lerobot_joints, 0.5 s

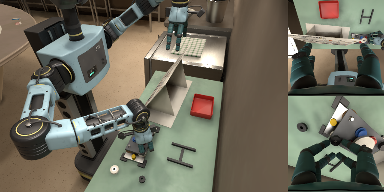R joints 96 59 -103 111 88 -77 -72, 461 -228 69, 7 5 -100, -57 82 0, 26, tips 18 -21 130, 19 21 130, -19 8 127, -19 -9 127. L joints 126 14 -91 57 -63 115 -41, 491 87 402, 0 0 -100, 0 -100 0, 112, tips 19 66 131, 19 -66 131, -19 -66 131, -19 66 131. Torso joints 656. Base. Camera 637 -611 729, -30 68 -67, 93 37 -5
{"right_j1.pos": 95.8, "right_j2.pos": 59.2, "right_j3.pos": -102.9, "right_j4.pos": 111.5, "right_j5.pos": 88.2, "right_j6.pos": -76.6, "right_j7.pos": -72.2, "right_grip.pos": 23, "right_thumb_x.pos": 18.1, "right_thumb_y.pos": -21.1, "right_thumb_z.pos": 129.6, "right_index_x.pos": 18.6, "right_index_y.pos": 21.0, "right_index_z.pos": 130.5, "right_middle_x.pos": -18.6, "right_middle_y.pos": 7.9, "right_middle_z.pos": 127.0, "right_ring_x.pos": -18.6, "right_ring_y.pos": -8.7, "right_ring_z.pos": 126.8, "left_j1.pos": 126.2, "left_j2.pos": 14.1, "left_j3.pos": -91.1, "left_j4.pos": 57.3, "left_j5.pos": -63.1, "left_j6.pos": 114.7, "left_j7.pos": -41.2, "left_grip.pos": 100, "left_thumb_x.pos": 18.6, "left_thumb_y.pos": 66.1, "left_thumb_z.pos": 131.0, "left_index_x.pos": 18.6, "left_index_y.pos": -66.1, "left_index_z.pos": 131.0, "left_middle_x.pos": -18.6, "left_middle_y.pos": -66.1, "left_middle_z.pos": 131.0, "left_ring_x.pos": -18.6, "left_ring_y.pos": 66.1, "left_ring_z.pos": 131.0, "t1.pos": 656.3, "forward.pos": 0.0, "left.pos": 0.0, "turn_left.pos": 0.0}

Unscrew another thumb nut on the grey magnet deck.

{"right_j1.pos": 96.3, "right_j2.pos": 58.5, "right_j3.pos": -102.0, "right_j4.pos": 110.6, "right_j5.pos": 88.6, "right_j6.pos": -79.1, "right_j7.pos": -60.5, "right_grip.pos": 26, "right_thumb_x.pos": 18.3, "right_thumb_y.pos": -22.2, "right_thumb_z.pos": 130.6, "right_index_x.pos": 18.6, "right_index_y.pos": 21.9, "right_index_z.pos": 130.4, "right_middle_x.pos": -18.6, "right_middle_y.pos": 21.4, "right_middle_z.pos": 130.4, "right_ring_x.pos": -18.6, "right_ring_y.pos": -21.1, "right_ring_z.pos": 130.1, "left_j1.pos": 126.2, "left_j2.pos": 14.2, "left_j3.pos": -91.1, "left_j4.pos": 57.3, "left_j5.pos": -63.1, "left_j6.pos": 114.7, "left_j7.pos": -41.2, "left_grip.pos": 100, "left_thumb_x.pos": 18.6, "left_thumb_y.pos": 66.1, "left_thumb_z.pos": 131.0, "left_index_x.pos": 18.6, "left_index_y.pos": -66.1, "left_index_z.pos": 131.0, "left_middle_x.pos": -18.6, "left_middle_y.pos": -66.1, "left_middle_z.pos": 131.0, "left_ring_x.pos": -18.6, "left_ring_y.pos": 66.1, "left_ring_z.pos": 131.0, "t1.pos": 656.2, "forward.pos": -0.1, "left.pos": -0.1, "turn_left.pos": 0.0}
